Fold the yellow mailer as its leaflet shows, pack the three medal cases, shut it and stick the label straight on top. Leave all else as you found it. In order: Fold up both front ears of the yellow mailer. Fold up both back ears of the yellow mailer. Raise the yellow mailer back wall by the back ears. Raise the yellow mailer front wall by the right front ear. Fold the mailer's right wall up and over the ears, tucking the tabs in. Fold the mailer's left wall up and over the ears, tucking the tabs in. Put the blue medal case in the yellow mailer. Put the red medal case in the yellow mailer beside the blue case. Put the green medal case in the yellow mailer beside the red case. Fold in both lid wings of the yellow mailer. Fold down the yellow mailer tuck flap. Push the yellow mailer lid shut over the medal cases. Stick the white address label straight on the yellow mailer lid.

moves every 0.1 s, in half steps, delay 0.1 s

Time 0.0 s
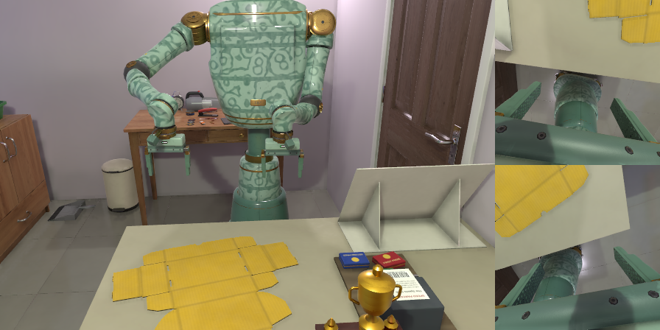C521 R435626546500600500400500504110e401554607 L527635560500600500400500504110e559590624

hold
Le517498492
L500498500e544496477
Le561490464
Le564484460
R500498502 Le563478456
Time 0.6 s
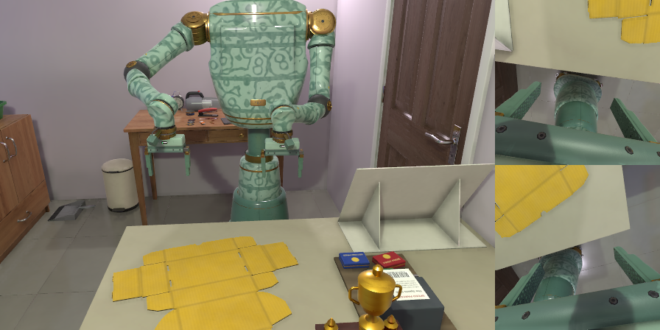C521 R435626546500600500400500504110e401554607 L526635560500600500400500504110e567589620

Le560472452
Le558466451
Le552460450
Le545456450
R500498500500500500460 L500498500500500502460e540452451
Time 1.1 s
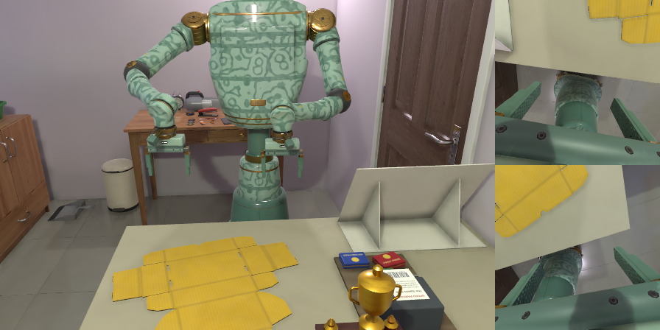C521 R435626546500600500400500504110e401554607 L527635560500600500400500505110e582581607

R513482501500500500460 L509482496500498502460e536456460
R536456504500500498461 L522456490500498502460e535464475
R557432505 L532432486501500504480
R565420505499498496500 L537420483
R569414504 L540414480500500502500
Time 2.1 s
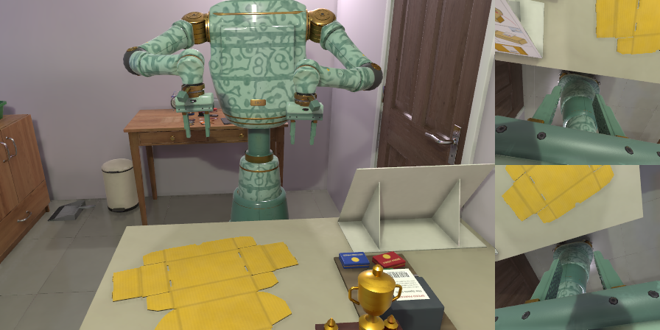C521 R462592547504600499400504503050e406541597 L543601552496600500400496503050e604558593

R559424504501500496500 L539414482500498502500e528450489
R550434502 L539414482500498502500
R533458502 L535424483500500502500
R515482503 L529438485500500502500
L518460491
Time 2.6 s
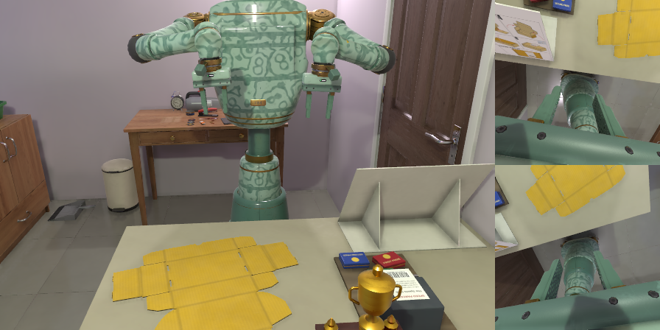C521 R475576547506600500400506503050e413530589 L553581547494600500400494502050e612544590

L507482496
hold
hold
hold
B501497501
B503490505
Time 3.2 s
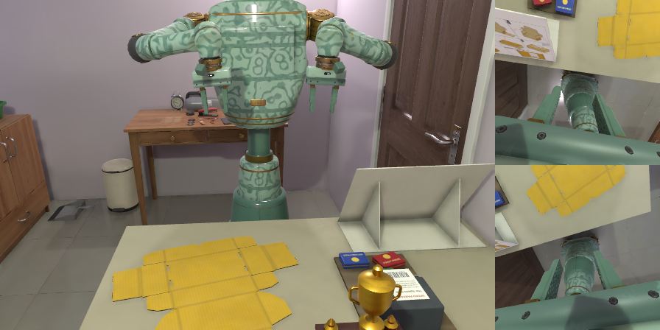C521 R476576547507600500400507502050e413530589 L555576546493600500400493502050e614540590

B506481509
B509471513
L494498499 B512462518
B514454522
B516448525
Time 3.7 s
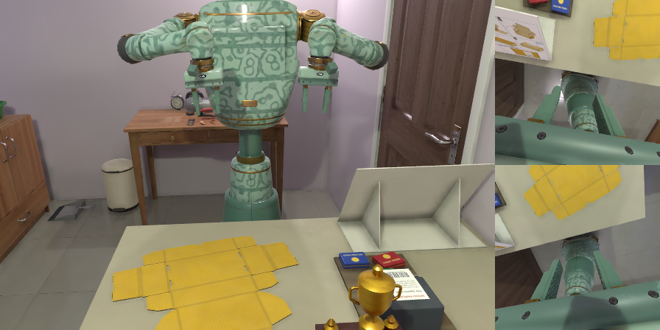C521 R468576543506600500400506499050e404530582 L548576544493600499400493498050e604540591

B518443527
B520439529
B522436530
B522435531
B521435531
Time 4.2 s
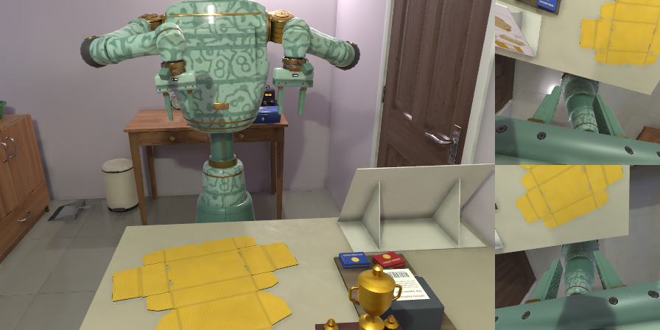C521 R449576530507600501401507488050e381530562 L528576539494600499401493488050e580540591

B520436530
B519440528
B518445526
B516452523
B513458520
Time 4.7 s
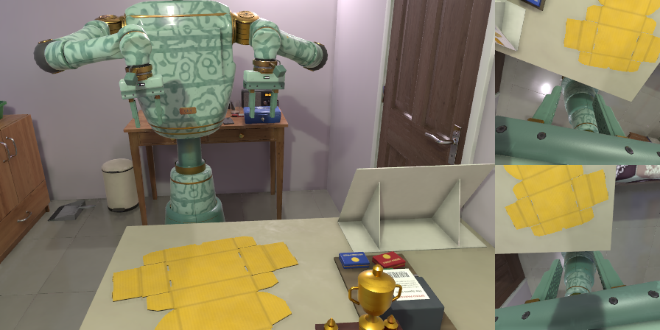C521 R430576513507600502403507478050e360530538 L507576531494600498403494477050e554540589

B510466516
B508475512
B505485507
hold
hold
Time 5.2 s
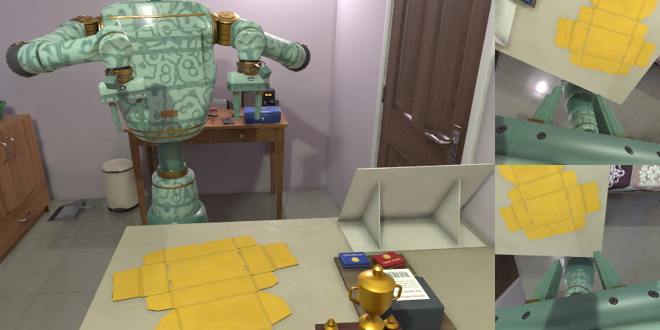C521 R421576504507600502404507472050e350530525 L498576526494600498404494472050e541540586

hold
hold
hold
hold
hold
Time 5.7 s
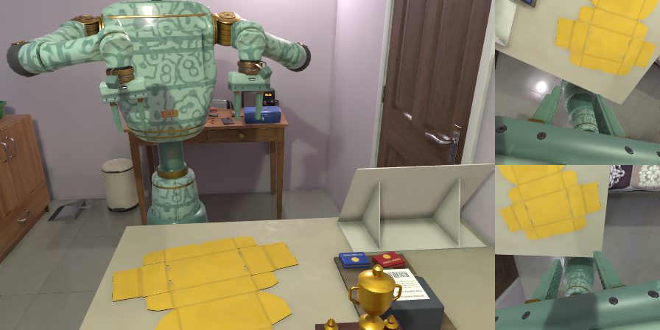C521 R422576504506600502404507472050e350530525 L498576527494600498404494472050e541540586

hold
hold
hold
hold
R500504500 L500504500e504496500
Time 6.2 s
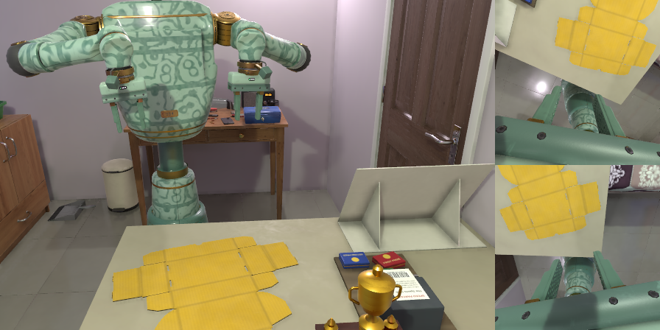C521 R422576504506600502404507472050e350530525 L498576527494600498404494472050e541540586

R500514502e498500498 L500514502e508492501
R500524502e496502496 L500524502e510498501
R500530500e496512496 L500530500e510508499
R500540500e496524494 L500540500e510518499
R500548500e496530494 L500548500e508526499
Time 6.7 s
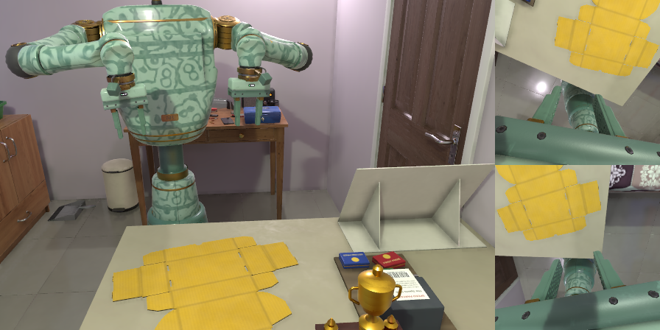C521 R422581504506600502404507472050e349532524 L498581527494600498404494472050e543540586

R500554500e498536496 L500554500e508532501
R500544500e498534496 L500544502e506530498
R500540502e498534496 L500542502e506530498
R500538502e498532494 L500538500e506530496
R498540500e498534494 L500540500e506534496
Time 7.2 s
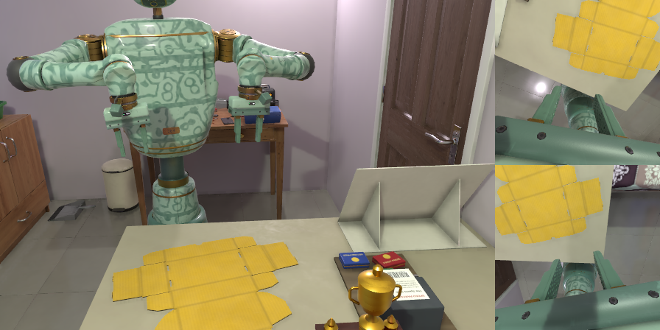C521 R422594504506600502404507472050e349541523 L498594527494600498404494472050e545548586

R498542500e498536494 L500540500e506536496
R500542500e498538494 L500542500e506534496
R500540502e500536494 L500540502e506534496
R500538502e498534494 L500538502e506534496
R500540500e499534492 L500540502e506534496
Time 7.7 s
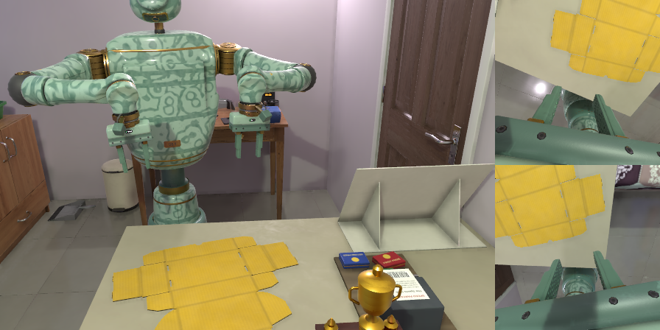C521 R422606504506600502404507472050e348551521 L498606526494600498404494472050e546557585

R500544500502500500500e499538492 L500544500e506538494
R500546500e499540492 L500544500e506538494
R500540500e499538492 L500542500e506536494
R500538502e499536492 L500540502e506536494
R500540502e499536492 L500540502e506536494
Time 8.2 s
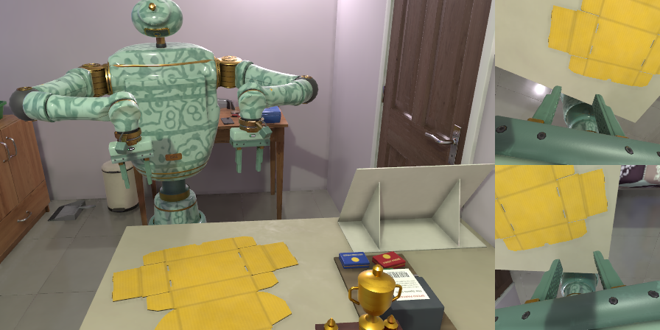C521 R422617504506600503404507472050e348561519 L499617526494600498404494472050e548567584

R500540502e499536492 L500540500e506536494
R500540502e499534492 L498538500e507534492
R498538500e499534490 L498538502e507534492
R498540500e497536490 L500540502e507536492
R500542502e499536490 L500540500e507536492
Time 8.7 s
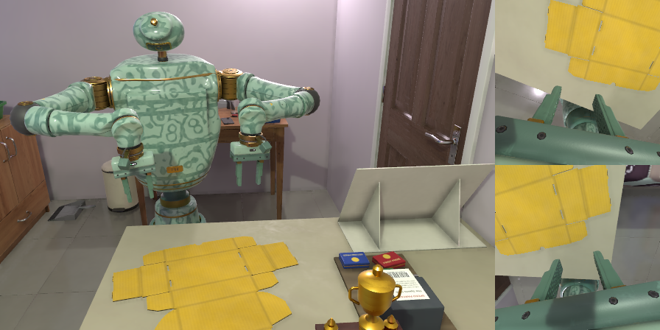C521 R422628504506600503404507472050e347570516 L498628527494600498404494472050e550576582

R500538502e499532490 L500538500e507532492
R500536502e499532490 L500536502e508532495
R500532502e499528490 L500532502e508530495
R500524500e499522490 L500526502e509524493
R500516502498500500500e499512492 L498516502e506514494
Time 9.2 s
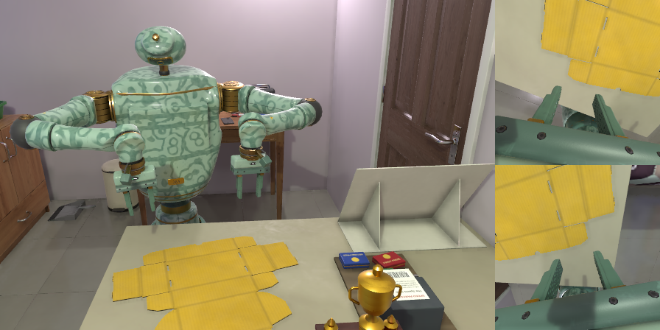C521 R422638504506600503404507472050e347579514 L498638527494600498404494472050e552585581

Re498502496 Le502502498
hold
hold
hold
hold
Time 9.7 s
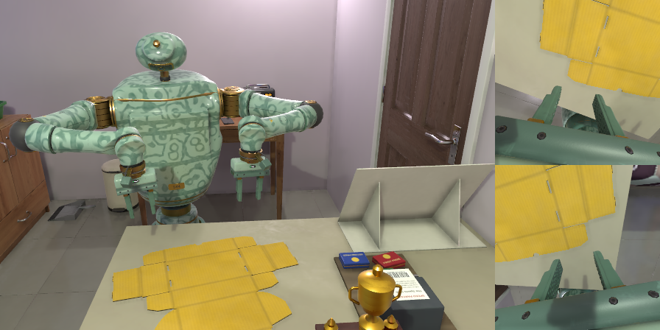C521 R422640504507600502404507472050e347580513 L498640527494600498404494472050e552587580

E501500
E514499
E539497
E564495
E574494
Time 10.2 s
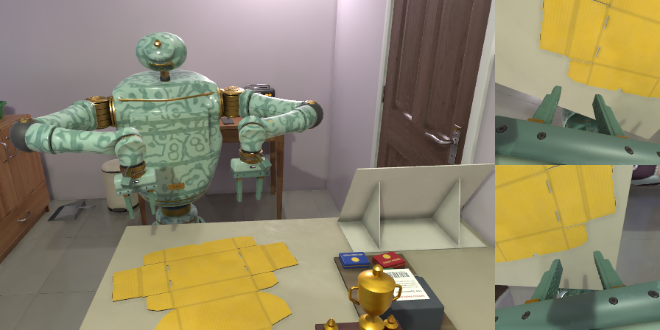C521 R422641504507600502404507472050e347580513 L498640527494600498404494472050e552587580

E561495
hold
hold
hold
hold
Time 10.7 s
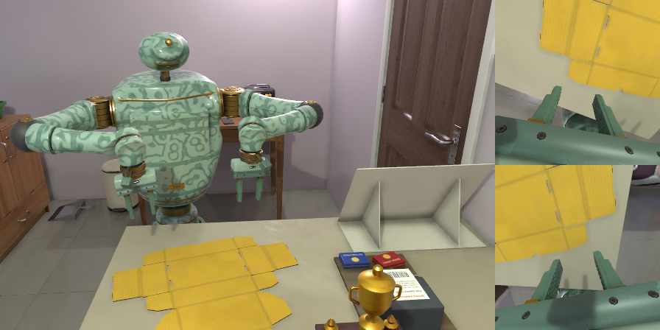C521 R422641504507600502404507472050e347580513 L498641527494600498404494472050e552587580

hold
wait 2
R498526499 L502528501
R498556499 L502558501
R498578499 L503578499
R498586499 L501584498
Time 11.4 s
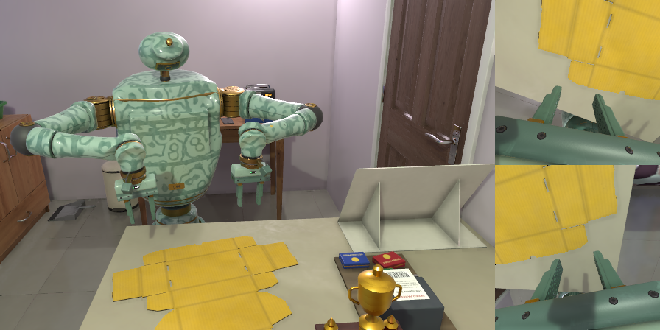C521 R422644504506600502404507472050e347584512 L498645527494600498404494472050e552590580

R496592498 L501590498499500502500
R498590499 L501590498
R498582499 L500582500
R499570502 L500570500
R499554502 L500554500
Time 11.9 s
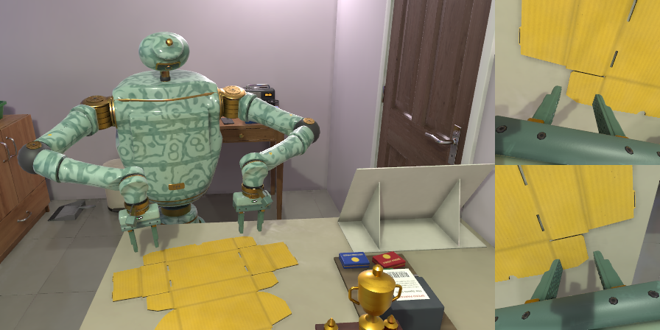C521 R421670504506600502404507472050e348598514 L499670526493600498404493472050e550603581

R500538500 L499538502
R502520501 L499520502
R500508500500500500500
hold
hold
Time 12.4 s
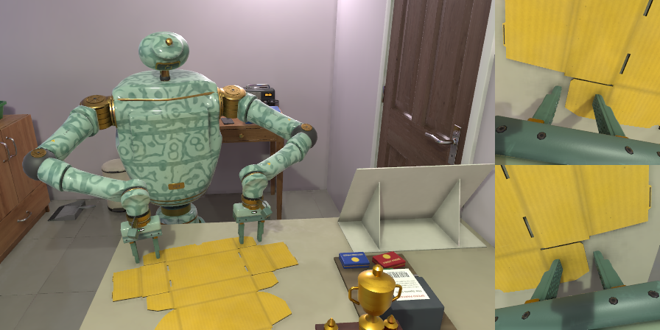C521 R421678504506600501404506472050e350603514 L499678526494600498404493472050e549607581

R507504503 L492504499
R515500506 L484500497
R519498506 L480500496
R515498505 L482498497
R509492504 L486492496
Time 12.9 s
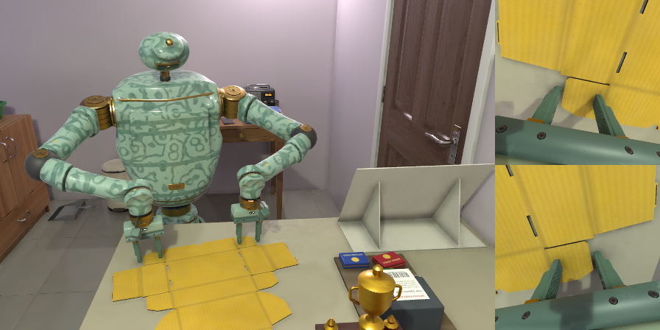C521 R423678504505600502404505472050e352603514 L497678526494600498404494472051e548607579

R506484502 L492486499
R507476503 L492476499
R511472505 L490472498
R515470506 L485468495
R517468507 L480468496
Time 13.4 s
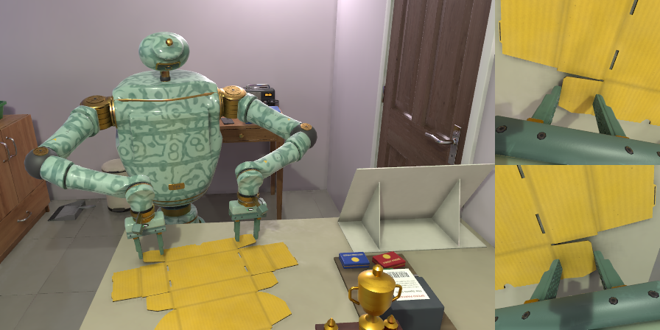C521 R424674505505600502404506472051e352601513 L495674525494600498404494472052e548606578

R522470510 L476470494
R521474507502500496500 L476476494500500504500
R501488503505500489500 L496486500497500512500
R480504496505500483500 L518502508495500515500
R471526492 L528526510497500512500
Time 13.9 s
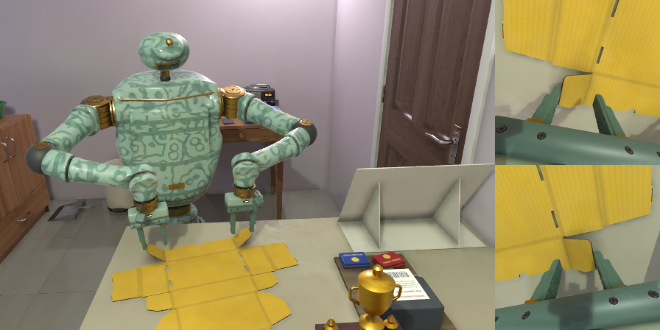C521 R427668505508600503404508472050e353598512 L493668524492600498404492472051e548603577

R475540493 L525542508498500506500
R488542497 L513542506
R500530500501500498500 L500530500
R509514504 L488514497
R513502506 L485502495
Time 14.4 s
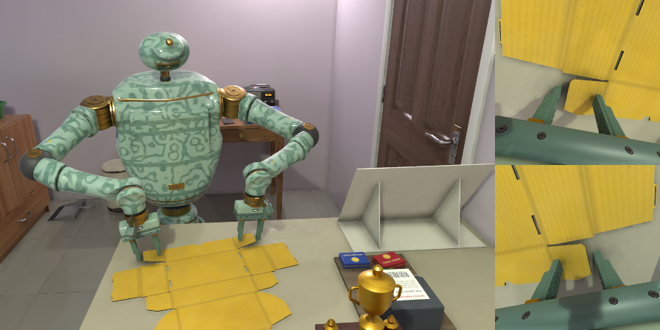C521 R423677504513599504405514472050e347604515 L497676526486599496405486472050e550607583

R511492505 L490492498
R507486505 L494486499
R504484517500502500500 L497484507499502502500
R504484530501506498500 L497484516498506504500
R501488542500508496500 L499486522498508504500
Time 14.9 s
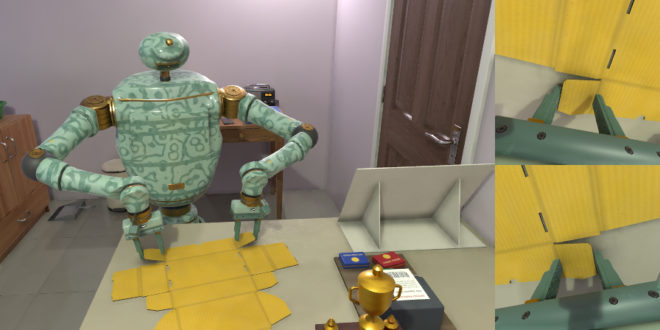C521 R425675506513599504405514473050e348603515 L495675526486599496405486473051e549607582

R501490548500510496500 L500490524498510504500
R502492551502510496500 L500492526501510503500
R503492549502510496500 L500492526501508503500
R503492545502508496500 L499492522498508504500
R504490537502506496500 L498490519498506506500
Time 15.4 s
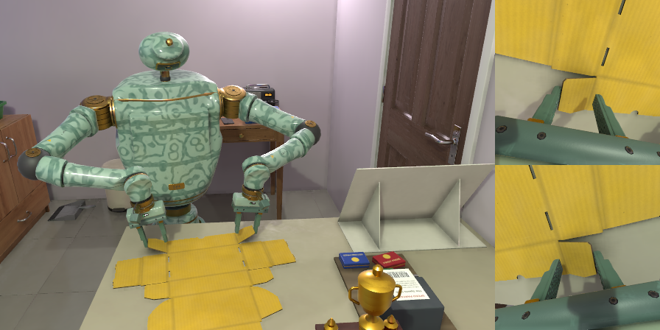C521 R426672518517598503403518481050e345603515 L495672532483598497403483481051e553606587

R512478523503504488500 L489478510499504513500
R521466511503500482500 L480466500498502519500
R530464506504500480500 L469464495498500521500
R536470507503500482500 L463468495497500518500
R538482508503500488500 L461482494
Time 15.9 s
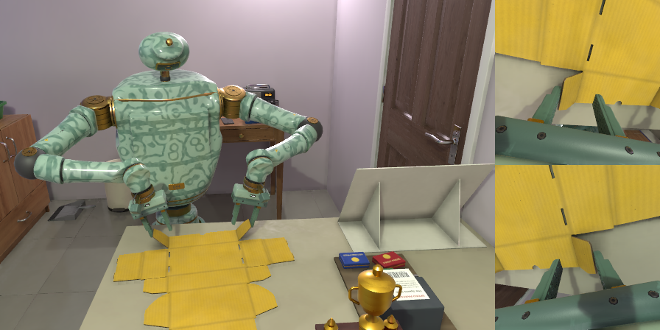C521 R430666524529596505406529485050e343602516 L491666534471596496406470484051e555604591

R538494508 L462494492498500504500
R534506506 L464506493
R531512505 L469512495
R518510503 L481510498
hold
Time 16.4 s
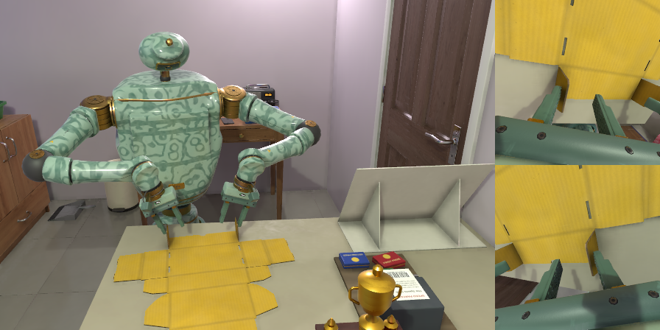C521 R440665525533594506407534485050e350604515 L482665532466594494407466485051e552606586

hold
hold
hold
R506504501498500499492 L492504499500500500492
R513510501498500499482 L485510495499500502482
R517516501502500496500 L482518497500500504500
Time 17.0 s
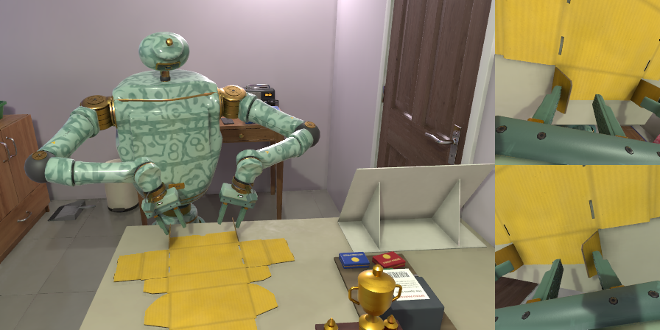C521 R441666525534594506407534485042e351605515 L480666532466594494407466485051e551607585

R518522503501500492494 L482522497499500506493
R515528505502500490500 L484526497499500508500
R512528503501500492500 L487528499498500510500
R508526501501500494500 L491526501499498508500
R506522501501500494500 L494522499498500506500
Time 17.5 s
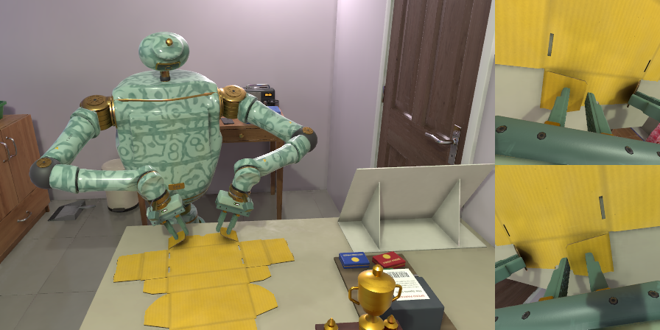C521 R445672526539592507409540485026e352611516 L476672531460592494410460485026e549612585

R504514502 L496514500
R500502500 L500502500500500500500
R494480499499500508500 L508480501503500493500
R484454497497500516500 L516456503503500484500
R471438496496500524500 L528438506503500477500
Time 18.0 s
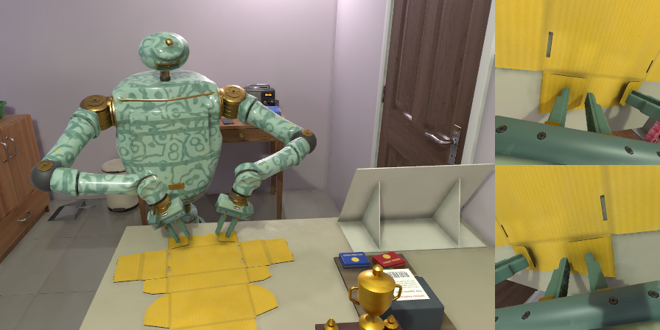C521 R446674526541591507410541485026e352612517 L475674531459591494410458485025e549612585

R459434493494500528524 L538434508506500472524
R457442488495500531500 L543442501506500470500
R460454476496500529500 L544454489506500472500
R473474447498500519500 L543474460503500482500
R483492419498500510500 L544492429502500490500
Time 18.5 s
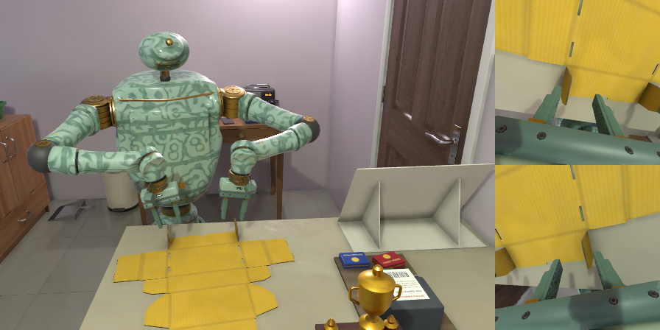C521 R437659523519598503403519484050e356594511 L484659531481598497403481484050e550599579

R489504404 L542504413
R492504403499500502500 L539506410499500497500
R492506403498500504500 L541506411499500497500
R492506403 L541506411500500496500
R492506403498500504500 L539506410
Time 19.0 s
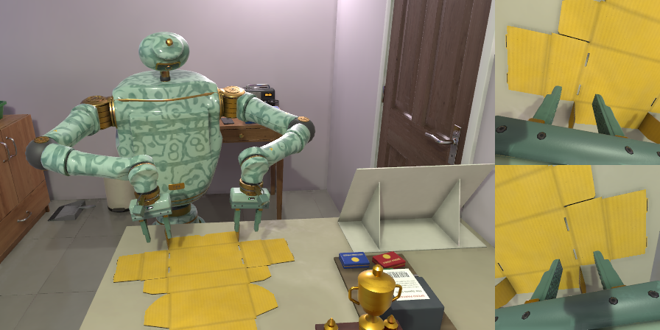C521 R433658501511599502402512484050e356593511 L496658511488599499402488484050e544598570

R491510405 L539510410498500495500
R489530419498500504500 L537530424
R488552438 L533550444498500495500
R491566466497500503500 L523566471
R494568489 L513570490
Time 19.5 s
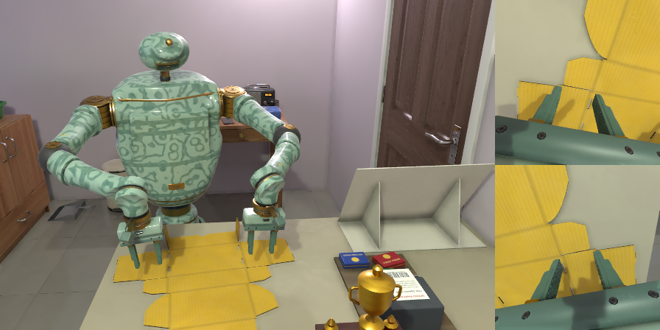C521 R430666475508600503402508484050e364598511 L507665488492600500402492484050e530602558

R498560499497500501500 L504560500
R502544501 L499542502
R499522502 L499524502
R499506502
hold
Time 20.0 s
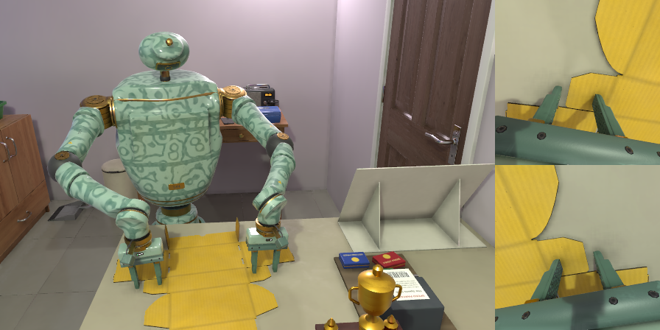C521 R429678473507600501402507484050e368605513 L508678487493600499402493484050e525608557

hold
R507504499 L492504494
R517500496 L484502491
R521500496 L481500489
R516498498 L483500493
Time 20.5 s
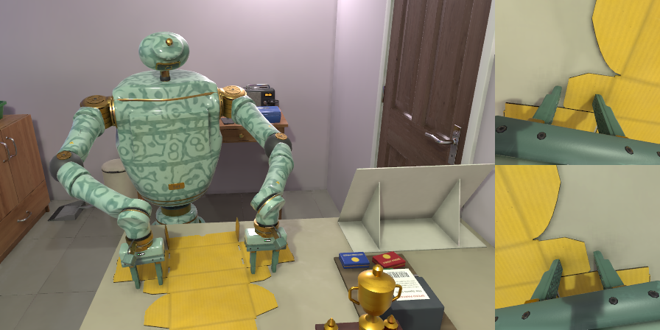C521 R430678473506600501402506484050e370605513 L507678486493600499402493483050e524608556

R508494501 L488494497
R506486502 L492486499
R507476503 L492476499499500502500
R511472505 L489472500
R515470505 L483470499
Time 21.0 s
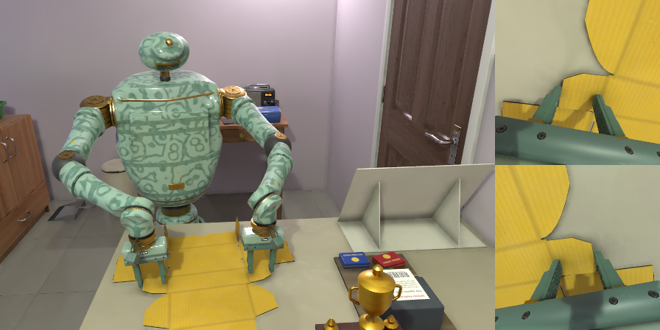C521 R432676473506600501401506484051e371604512 L505676485494600499402494483050e523607555

R519468506 L479470498
R524468506 L476470496
R524474506 L476474496
R503488503502500490500 L496488500498500510500
R481504498503500484500 L520506504497500516500
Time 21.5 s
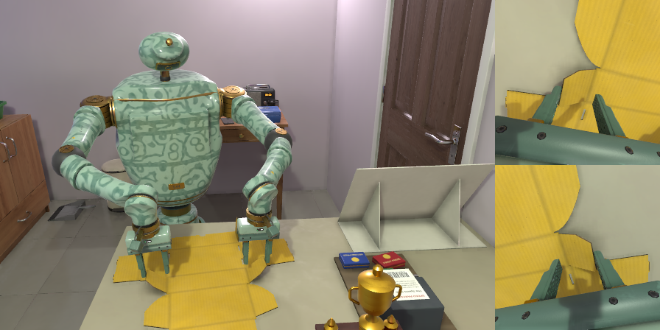C521 R435668473505600501401506484051e373600511 L502668484494600499402494483050e524603555

R469526495502500486500 L530526506499500513500
R473542497 L525540507
R487540499 L511540505
R500530500 L499530502
R509516504 L490516498
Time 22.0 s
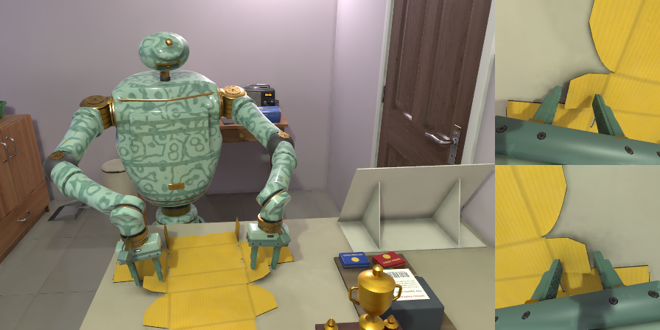C521 R430675472514599503402514484050e365605513 L507675485486599498402486483050e526608557

R513504506 L484504497
R512492503 L487492499
R508482501 L493482501499500502500
R508472501500500496500 L492472499498500506500
R512466503503500488500 L487466499497500512500
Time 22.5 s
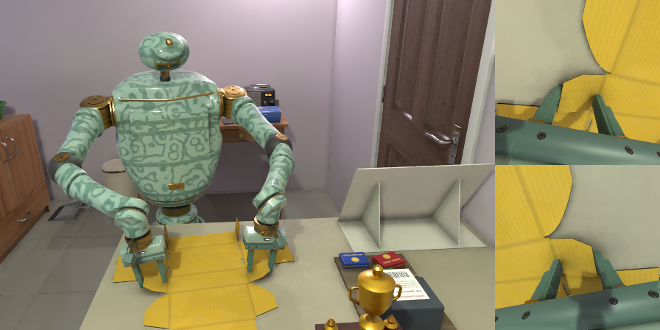C521 R433677473514599502402514484050e367605513 L505676485486599498402486483050e524608557

R517462505503500482500 L481462498497500518500
R524460506502500479500 L477460497498500521500
R530462506504500480500 L469462495498500521500
R536468507503500482500 L461466494497500518500
R540480509503500488500 L459480493497500512500
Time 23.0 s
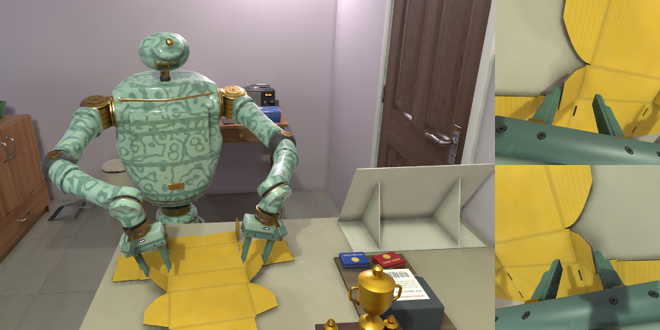C521 R438666474528596505406529485050e364604512 L499666484471596496406471484050e527606558

R540494509 L461494494e491494492
R534506506 L465506496
R528512506 L471512496
R517510505 L481510498
hold
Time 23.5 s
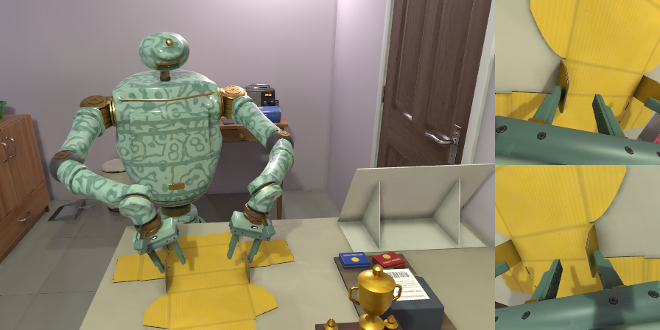C521 R448665475533594506407534485050e370605512 L490665482466594494407466484050e525606556

hold
hold
hold
R506504501498500499492 L492504499500500500492
R513510501498500499482 L485510495500502500482
R516516503502500496500 L480518496498502504500
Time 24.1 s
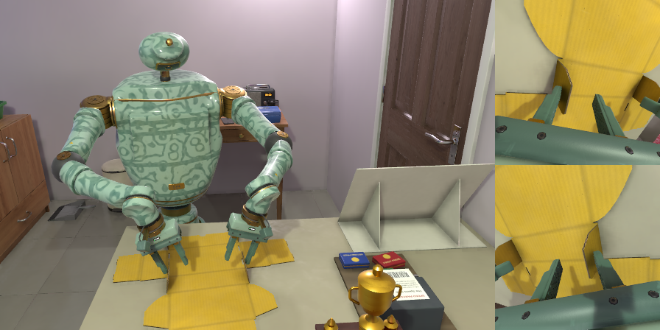C521 R449666476533594506407534485050e371605513 L488666482466594495407466484043e524606556

R516522503501500492476 L482522497499500508494
R516526503500500489500 L486526498498498510500
R512528503501500492500 L487528499498500510500
R508526501501500492500 L491528501
R506524501 L494524499498500504500
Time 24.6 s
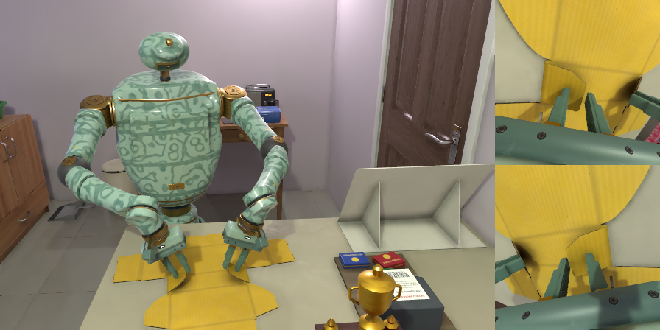C521 R453671476538592507409539485026e374610514 L484671481461592494409460485026e520610555

R502514501 L496512500
R499500502 L499502502
R493480501499500506500e495478491 L506482502502500494500
R483454499498500514500e494458484 L515456505504500486500
R469436495496500524500 L530436506504500476500
